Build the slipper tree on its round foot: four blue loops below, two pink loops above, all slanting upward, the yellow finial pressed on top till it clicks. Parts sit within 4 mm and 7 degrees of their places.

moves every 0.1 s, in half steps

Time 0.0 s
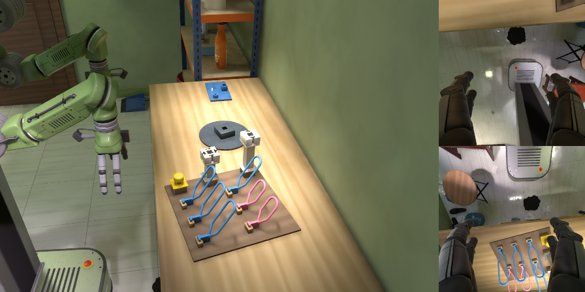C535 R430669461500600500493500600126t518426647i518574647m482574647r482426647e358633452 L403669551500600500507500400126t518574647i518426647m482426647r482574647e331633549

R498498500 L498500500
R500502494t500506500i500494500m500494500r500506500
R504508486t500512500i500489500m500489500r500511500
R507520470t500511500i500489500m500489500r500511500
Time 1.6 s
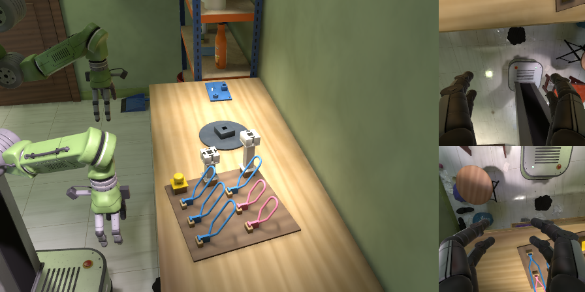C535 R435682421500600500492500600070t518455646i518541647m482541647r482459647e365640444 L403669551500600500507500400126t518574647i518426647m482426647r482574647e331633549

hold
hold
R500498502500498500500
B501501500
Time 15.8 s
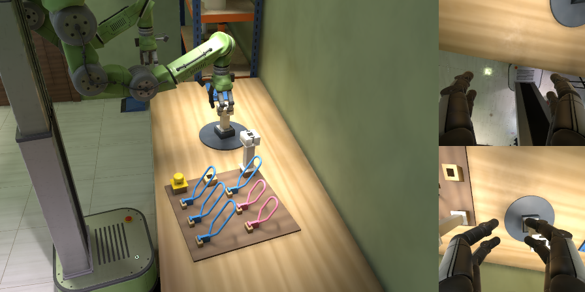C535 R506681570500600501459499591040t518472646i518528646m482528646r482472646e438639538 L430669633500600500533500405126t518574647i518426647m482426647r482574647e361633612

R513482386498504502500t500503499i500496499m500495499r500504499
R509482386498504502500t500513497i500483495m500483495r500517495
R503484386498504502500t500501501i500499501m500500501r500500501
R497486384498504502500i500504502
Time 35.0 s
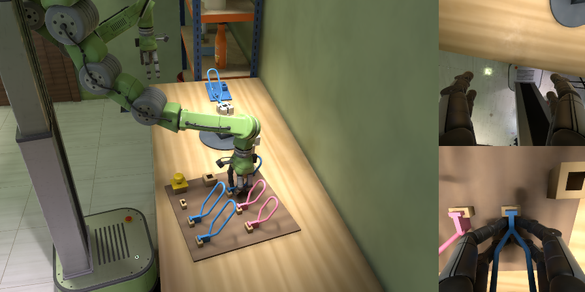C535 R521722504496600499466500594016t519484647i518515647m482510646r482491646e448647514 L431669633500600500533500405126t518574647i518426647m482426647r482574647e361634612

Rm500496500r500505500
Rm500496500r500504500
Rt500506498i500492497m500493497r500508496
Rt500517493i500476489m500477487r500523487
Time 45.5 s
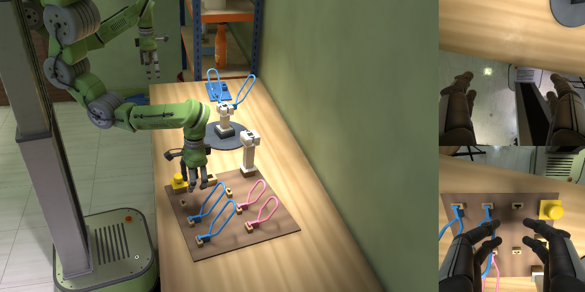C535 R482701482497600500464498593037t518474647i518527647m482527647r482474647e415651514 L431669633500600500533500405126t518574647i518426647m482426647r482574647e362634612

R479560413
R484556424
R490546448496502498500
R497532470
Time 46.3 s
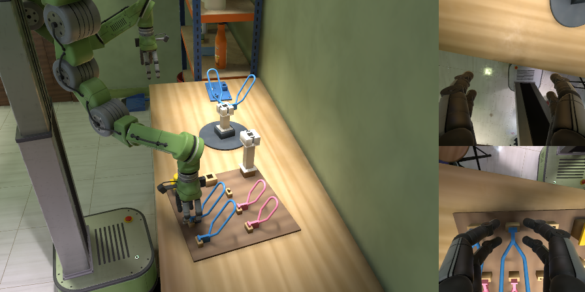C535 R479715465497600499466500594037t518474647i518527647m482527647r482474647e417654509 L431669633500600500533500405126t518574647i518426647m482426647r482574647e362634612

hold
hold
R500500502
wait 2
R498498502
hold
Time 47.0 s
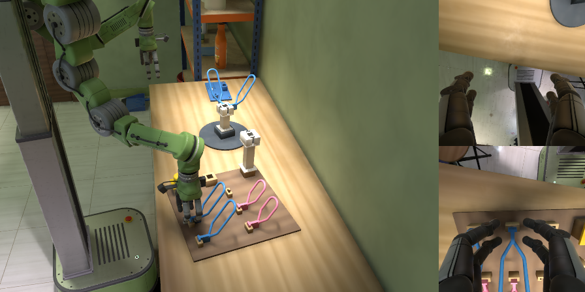C535 R479715466497600499466500594037t518474647i518527647m482527647r482474647e417654509 L431669633500600500533500405126t518574647i518426647m482426647r482574647e362634612

hold
R502502504
R508506506500498502500
R516512510
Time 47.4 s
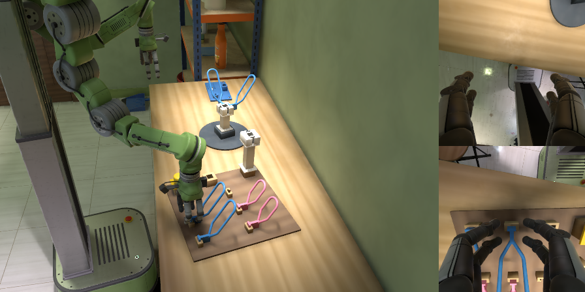C535 R480716466496600499465500594037t518474647i518527647m482527647r482474647e418654509 L430669633500600500533500405126t518574647i518426647m482426647r482574647e362634612

R522516509
R526518511
R528516511t500503500i500497500m500497500r500503500
R526512511t500503499i500496499m500496499r500504499
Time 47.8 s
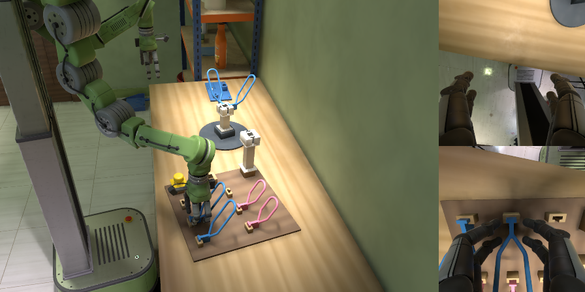C535 R486720468495600499465499594035t518475647i518526646m482526647r482475647e422654508 L431669633500600500533500405126t518574647i518426647m482426647r482574647e362634612

R520510509t500511497i500485496m500484496r500516496
R512510508t500504500i500496500m500496500r500504500
R508508504t500502501i500498501m500497501r500502501
R502506502t500501502i500500502m500499502r500500502
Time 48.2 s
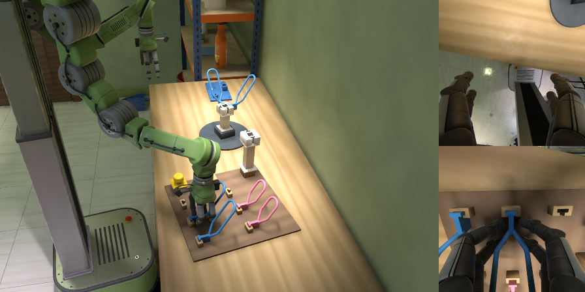C535 R489722470496600499465499594023t518480646i518519646m482519646r482481646e424654507 L431669633500600500533500405126t518574647i518426647m482426647r482574647e362634612

Rt500503501i500497501r500502501
Rt500509497i500487496m500487496r500513496
Rt500502500i500499500m500498500r500502500
Rt500504501i500497501m500497501r500503501
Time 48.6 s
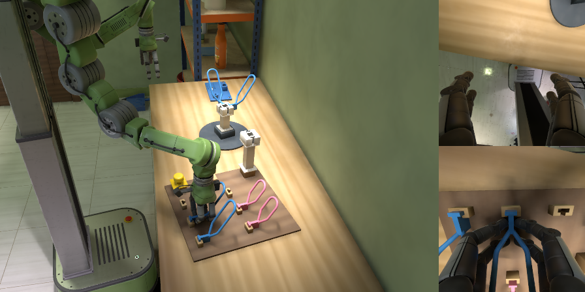C535 R489722470496600499465500594011t518486646i518513645m482512645r482488645e425654507 L431669633500600500533500405126t518574647i518426647m482426647r482574647e362634612

Ri500499502m500499502r500501502
Rt500504501m500496501r500504501
Rt500506500i500495500m500495500r500505500
Rt500506499i500495500m500494500r500506500
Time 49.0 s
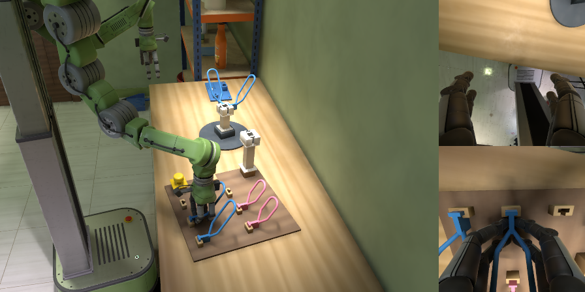C535 R489722470496600499465500594005t518490648i518511647m482508647r482491647e424654507 L431669633500600500533500405126t518574647i518426647m482426647r482574647e362634612

Rt500503498i500498499m500497499r500504499
R498498502t500513493i500483491m500484491r500516491
Rt500524486i500468480m500470480r500529480
Rt500530481i500461472m500463473r500537472
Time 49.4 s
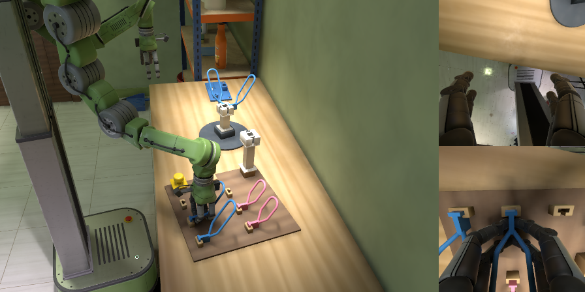C535 R489722470496600499465500594002t518491646i518509646m482505645r482495645e424654507 L431669632500600500533500405126t518574647i518426647m482426647r482574647e362634612

hold
R498492502m500465475r500535474
R498484502
R498476502
R498470502
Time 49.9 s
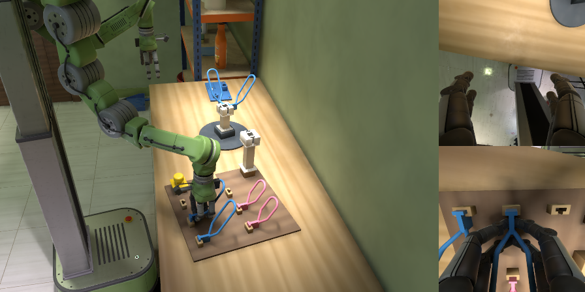C535 R490720470496600499465500594001t518492646i518509646m482505645r482496645e424654507 L431669632500600500533500405126t518574647i518426647m482426647r482574647e362634612

R498468502
R498470500
R498478500m500464473
R498486500
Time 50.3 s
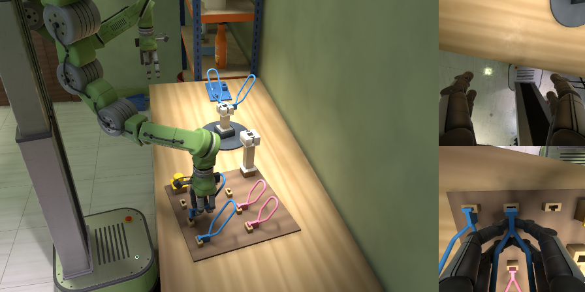C535 R490714470496600499465500594001t518492646i518509646m482505645r482496645e424653507 L431669633500600500533500405126t518574647i518426647m482426647r482574647e362634612

hold
R498496500
hold
hold
R496490508500496500500
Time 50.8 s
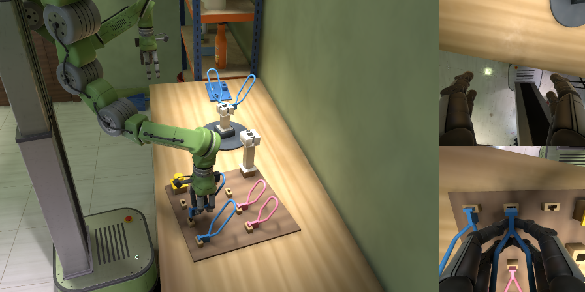C535 R490713470496600499465500594001t518492646i518509646m482505645r482496645e424653507 L431669633500600500533500405126t518574647i518426647m482426647r482574647e362634612

R496480516500488500500
R495470534500474500500
R495464550500460500500
R494460570500446500500
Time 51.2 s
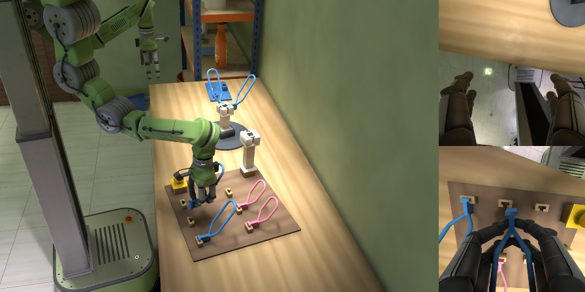C535 R489708476496600498450500586001t518492646i518509646m482505645r482496645e422652510 L431669632500600500533500405126t518574647i518426647m482426647r482574647e362634612

R494456584500436500500
R495456592500428500500
R497458594500426500500
R499462596502426500500
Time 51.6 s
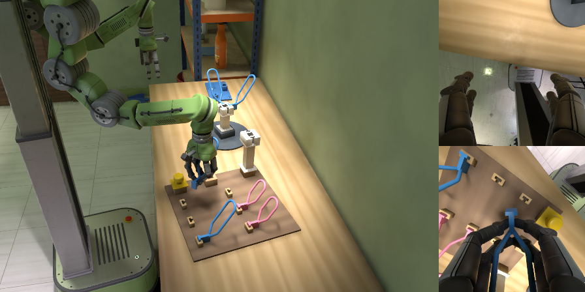C535 R489699494498600496414501552001t518492646i518509646m482505645r482496645e416649516 L431669633500600500533500405126t518574647i518426647m482426647r482574647e362634612

R501466596502426500500t501528483m500463472
R501470596502426500500
R501472594502426500500
R503472594502426502500t500528483m500464473
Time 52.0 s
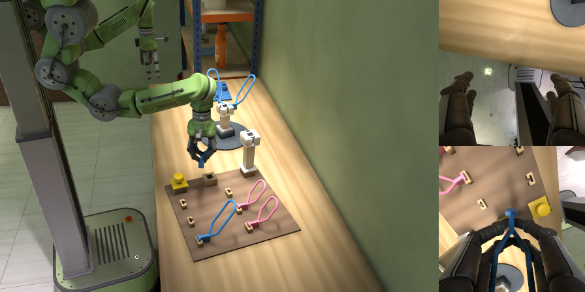C535 R489693514501600495400501501001t519492646i518509646m482505645r482495645e413646520 L431669633500600500533500405126t518574647i518426647m482426647r482574647e362634612

R503474596502426502500
R505476596502426500500
R505478594502426500500
R505480594504426500500
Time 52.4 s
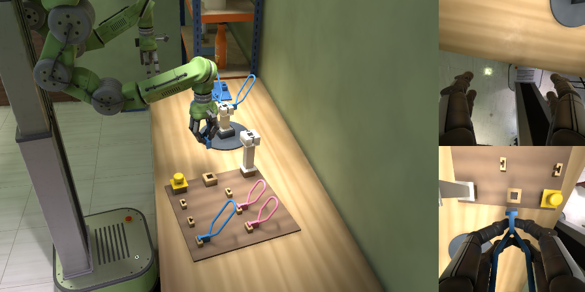C535 R491688534502600496414500449001t519492646i518509646m482505645r482495645e415643523 L431669633500600500533500405126t518574647i518426647m482426647r482574647e362634612

R507480596504426500500
R509482594502428500500
R509482594502426500500
R509484594502426500500
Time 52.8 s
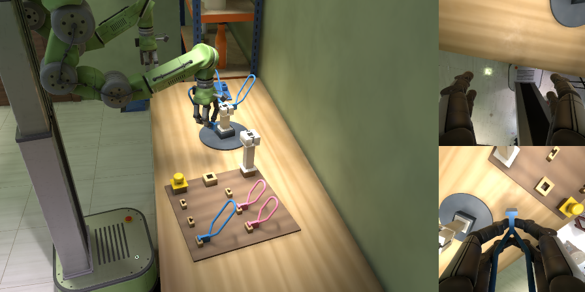C535 R493684554503600498452500412001t519492646i518509646m482505645r482495645e421639528 L431669633500600500533500405126t518574647i518426647m482426647r482574647e362634612

R509484596502426500500
R511486596504428500500
R511488594504428500500
R513492588502430500500
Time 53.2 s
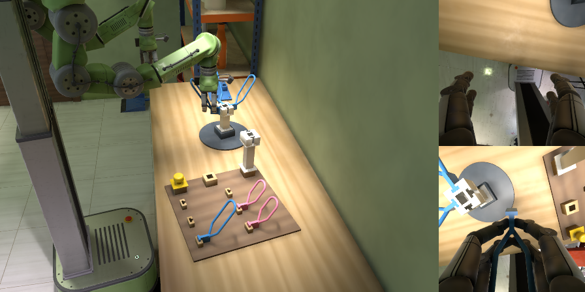C535 R495682574502600501503500400001t519492646i518509646m482505645r482495645e428634536 L431669633500600500533500405126t518574647i518426647m482426647r482574647e362634612

R510494580502436500500
R510500566502448500500
R507506548502462500500
R505512524502480498500
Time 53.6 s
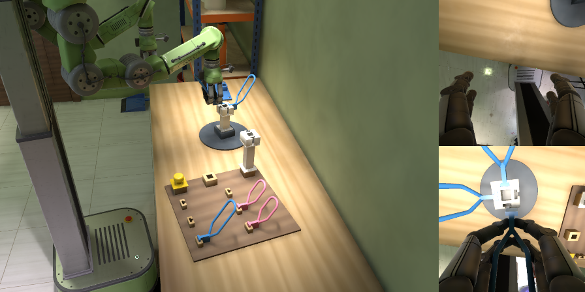C535 R497682589501600501541501409001t519492646i518509646m482505645r482495645e434631544 L431669633500600500533500405126t518574647i518426647m482426647r482574647e361634612

R502514508502492498500
R500514498
R498512498
R498508498
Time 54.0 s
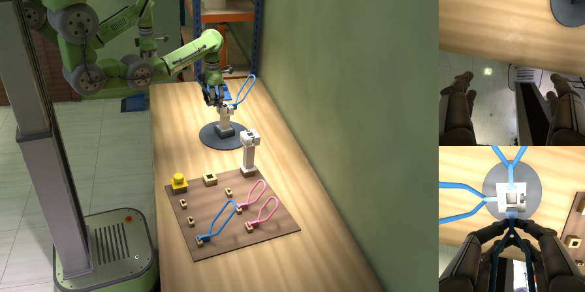C535 R498685590502600502544501410001t519492646i518509646m482505645r482495645e434632545 L430669633500600500533500405126t518574647i518426647m482426647r482574647e361634612

hold
hold
hold
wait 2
R498498496
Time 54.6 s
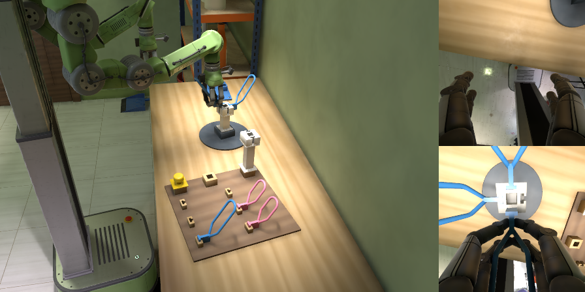C535 R498686590502600502544501410001t519492646i518509646m482505645r482495645e434632544 L430669633500600500533500405126t518574647i518426647m482426647r482574647e361634612

hold
hold
hold
R498500498502498500500
R498502498
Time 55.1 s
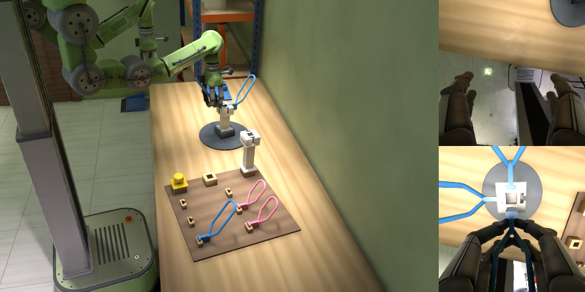C535 R498686590502600503545502411001t519492646i518509646m482505645r482495645e434633544 L430669633500600500533500405126t518574647i518426647m482426647r482574647e361634612

R498506498
R498512498500498500500
R498514500
R498514500
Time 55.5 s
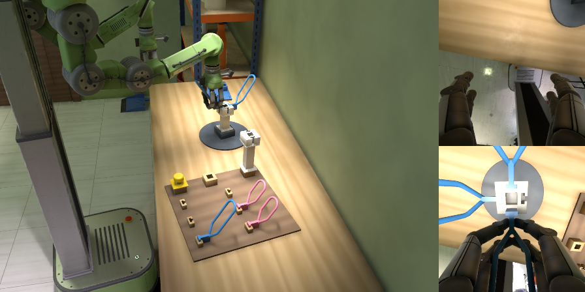C535 R498689590501600503546502411001t519492646i518509646m482505645r482495645e434634544 L430669633500600500533500405126t518574647i518426647m482426647r482574647e361634612

R498516498i501462473
R498520498i501462473
R498522498i501462473
R498518500i501462473
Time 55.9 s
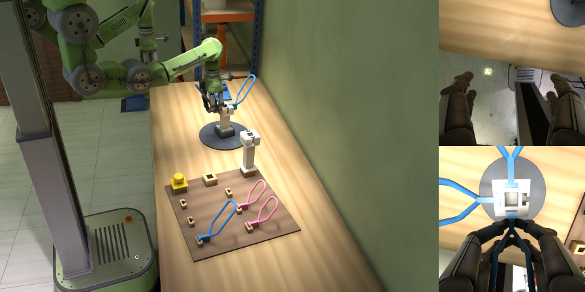C535 R498693590501600503546502411001t519492646i518509646m482505645r482495645e433635544 L430669633500600500533500405126t518574647i518426647m482426647r482574647e361634612

R498512498i501462473
R498508498i501462473
R498504498i502462473
Ri502462473
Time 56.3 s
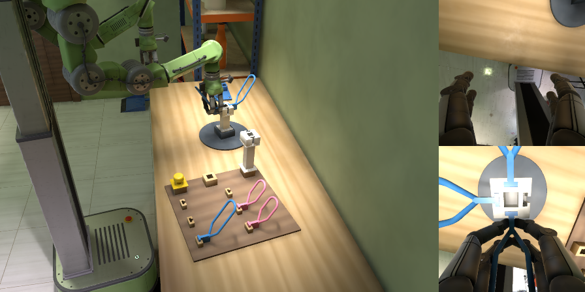C535 R498695590502600503546502411001t519492646i518509646m482505645r482495645e433636544 L430669633500600500533500405126t518574647i518426647m482426647r482574647e361634612

Ri502462473
Ri502462473
Rt500521488i501469481m500472481r500528482
Rt500508497i501489495m500489495r500510495
R498498498t500499500i500501500m500501500r500499500
R498494498t500499500i500501500r500499500
R498488498t500498500i500501500m500501500r500499500
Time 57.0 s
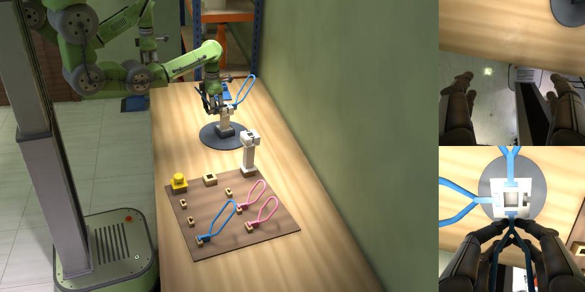C535 R497694589502600503546502411006t518489647i518511646m482507646r482493645e433636544 L430669633500600500533500405126t518574647i518426647m482426647r482574647e361634612

R500478500t500498499i500501499m500501499r500499499
R500470498t500495500i500505500m500507500r500494500
R498460498t500489500i500511500m500513501r500487501
R498450498t500485500i500516500m500518501r500482501
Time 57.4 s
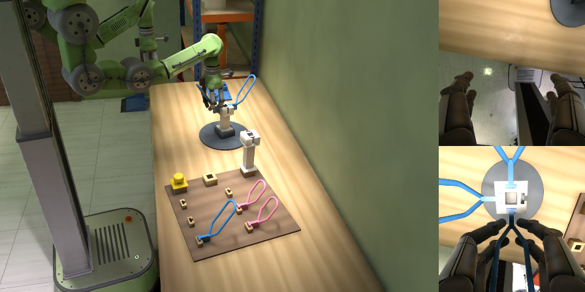C535 R498687589502600503546502411021t518481647i518518646m482516646r482485646e433634544 L430669633500600500533500405126t518574647i518426647m482426647r482574647e361634612

R498438498t500483500i500518500m500520501r500480501
R500432496500502502500t500483500i500519500m500520500r500480500
R509432482500516500500t500487500m500517500r500483500
R519438465500534500500t500505500i500496500m500501500r500499500
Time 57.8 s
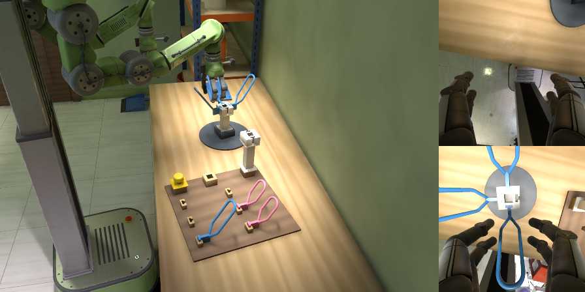C535 R499674587502600503539502408060t518462647i518538646m482538647r482462646e434628544 L430669633500600500533500405126t518574647i518426647m482426647r482574647e361634612

R522464439500552500500t500506500i500495500m500501500r500499500
R522486419498566500500t500506500i500494500
R515504404498574502500t500507498i500489498m500487498r500513498
R505514400498576502500t500502500i500498500m500497500r500502500
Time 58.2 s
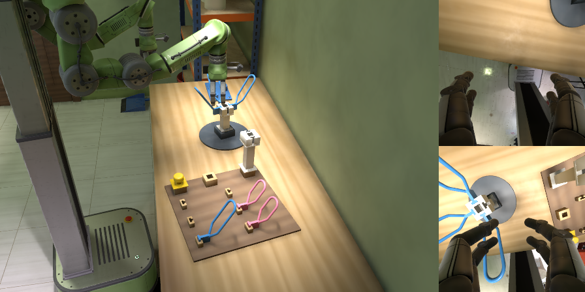C535 R503671570503600502492502400039t518472646i518527645m482531646r482469646e434628538 L431669633500600500533500405126t518574647i518426647m482426647r482574647e361634612

R497524394498576500500t500503500i500498500m500495500r500505500
R491528392498576500500t500503500i500496500m500495500r500505500
R485532388498576500500t500514496i500480495m500479495r500521495
R481534387498574502500t500500501i500500501m500498500r500503500
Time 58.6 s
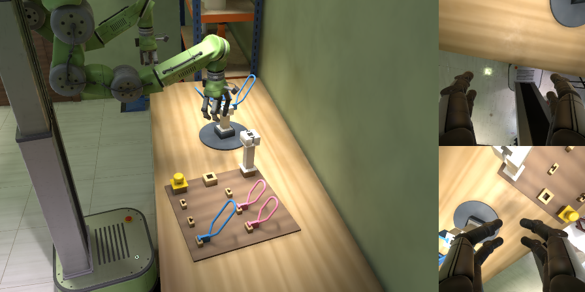C535 R501678547503600500441502420021t518480644i518517644m482519644r482480644e428635529 L430669633500600500533500405126t518574647i518426647m482426647r482574647e361634612

R479536385498572502500t500496501m500503501
R477536383498572500500
R472538381498574500500r500496501
R470538379498574502500
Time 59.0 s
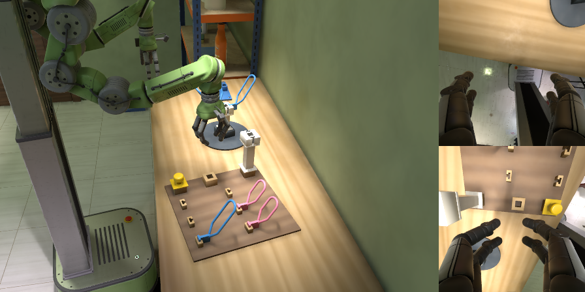C535 R496685523502600499408501461037t518473646i518526647m482526646r482474646e421641522 L431669633500600500533500405126t518574647i518426647m482426647r482574647e362634612

R472538377498574502500
R472536375498574502500
R472536375496572500500e489514478
R474536375496572500500
